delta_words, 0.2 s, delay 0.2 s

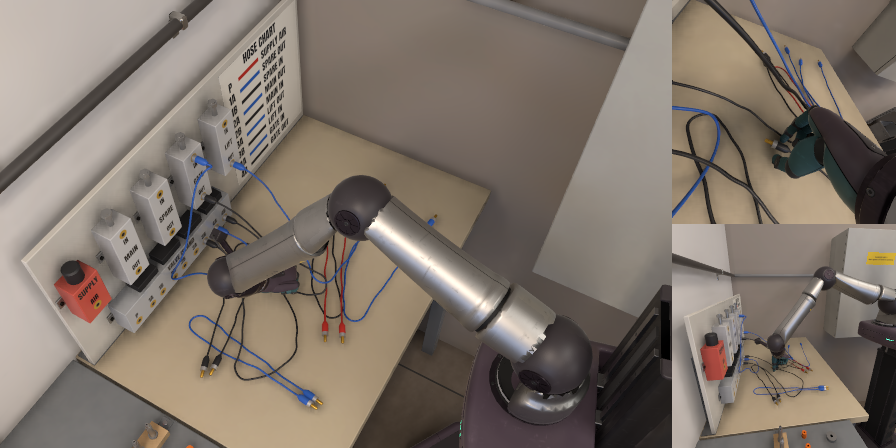R -134 1265 776, -11 98 18, 85 0 52, 12, tips 15 28 125, 15 65 125, 6 44 74, -10 40 66, -21 39 60. Base. Camera 1280, 0 80 59, 100 0 0

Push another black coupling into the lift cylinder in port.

R down 2 away 1 tipaway 0 close 1t501500501i499501500m500500500r500500500l500500500
